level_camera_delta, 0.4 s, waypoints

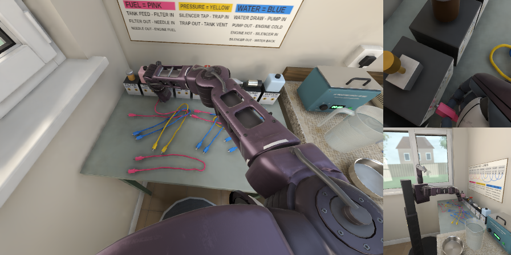R -163 499 534, -57 68 46, 75 66 -3, 3, tips 12 29 89, 15 52 92, 5 38 52, -9 36 46, -19 35 43. Base. Head -18 56. Camera 529, 0 83 55, 100 0 0

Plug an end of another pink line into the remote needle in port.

R500500486498498500497t500501499i500498499m500500500r500500500l500500500 B500500500
